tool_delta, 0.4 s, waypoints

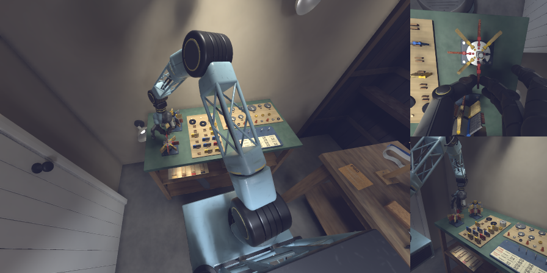R -265 772 642, -2 99 -13, -99 -4 -17, 0, tips 0 -13 176, 30 79 178, 0 9 177, -30 19 178. Camera 904, 0 79 62, 100 0 0

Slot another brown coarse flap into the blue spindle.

R498500512500500500501t500508497i500501500m500487494r500500500
